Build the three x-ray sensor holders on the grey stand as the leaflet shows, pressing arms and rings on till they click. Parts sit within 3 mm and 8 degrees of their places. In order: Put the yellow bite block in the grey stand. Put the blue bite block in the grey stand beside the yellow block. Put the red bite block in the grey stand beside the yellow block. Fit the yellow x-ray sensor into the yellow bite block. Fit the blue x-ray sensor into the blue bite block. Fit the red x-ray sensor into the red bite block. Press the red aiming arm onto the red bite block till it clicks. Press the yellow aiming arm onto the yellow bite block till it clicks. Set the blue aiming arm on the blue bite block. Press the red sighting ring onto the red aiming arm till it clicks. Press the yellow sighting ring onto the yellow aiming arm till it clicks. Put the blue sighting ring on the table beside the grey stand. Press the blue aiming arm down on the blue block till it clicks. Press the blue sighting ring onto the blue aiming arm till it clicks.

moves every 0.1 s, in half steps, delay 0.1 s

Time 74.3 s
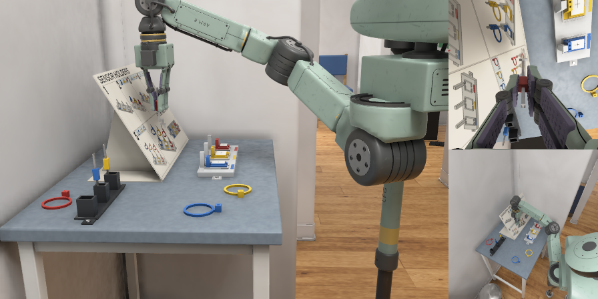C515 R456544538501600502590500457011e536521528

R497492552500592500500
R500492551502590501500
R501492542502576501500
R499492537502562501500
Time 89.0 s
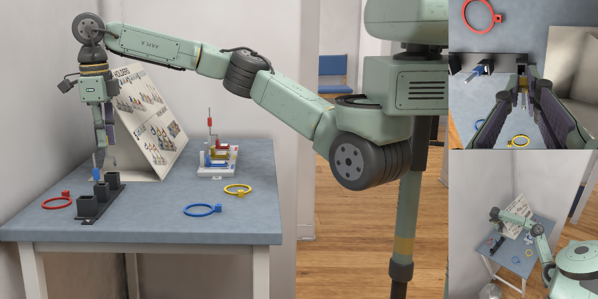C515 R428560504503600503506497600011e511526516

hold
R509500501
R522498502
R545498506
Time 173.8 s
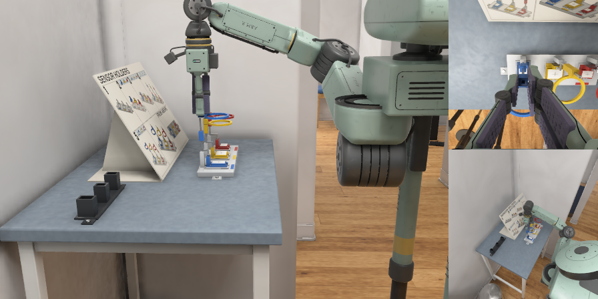C515 R482549535499600501508499600012e566523533

R500508500
R500510500
hold
hold
R501504503
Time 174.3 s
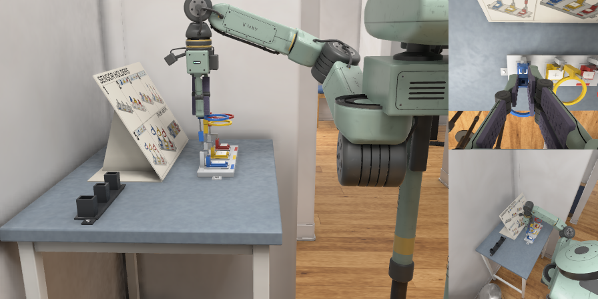C515 R482549535498600501508499600012e566523533

R501496503
R500492500
R500486500
hold
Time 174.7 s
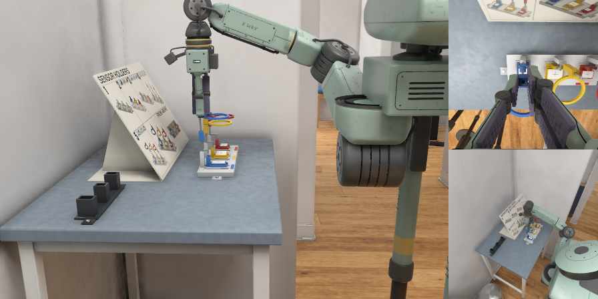C515 R482549535499600501508499600012e566523533

hold
hold
R499496497
R500494496
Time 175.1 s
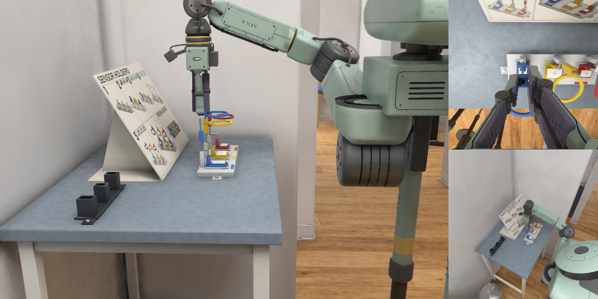C515 R482547535499600501508499600012e566522533

R499502486
R499516474
R501534459
R501552447
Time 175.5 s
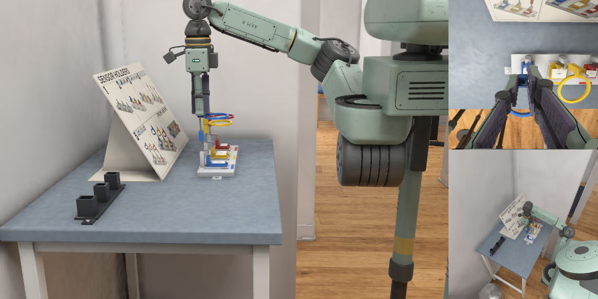C515 R482550530499600501508499600012e566523533

R500568437500502500500
R501580431
R502582429
R500580433
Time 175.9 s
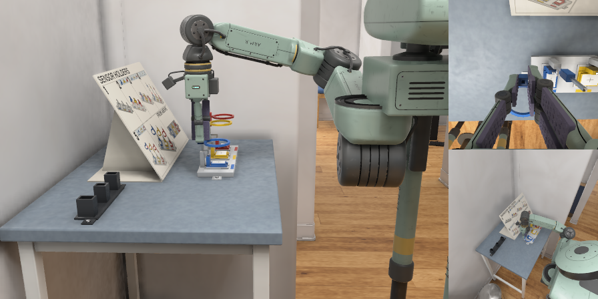C515 R483564517499600502509498600012e568527534

R500568442
R500554453
R501536470
R501520482
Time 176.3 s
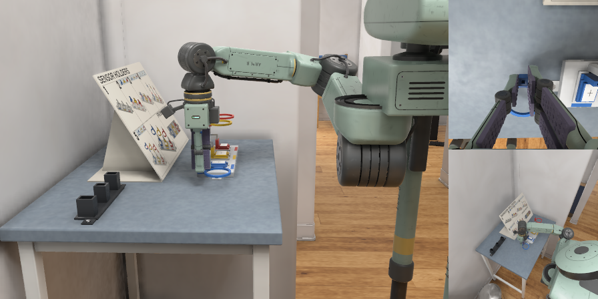C515 R483578506499600501509499600012e567532536

R501510491
R499504497
hold
hold
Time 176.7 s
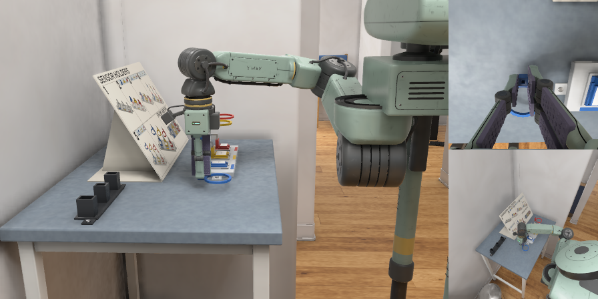C515 R483580504499600501509499600012e566533536

hold
R500506500
R500514500
R500520500
R500520500
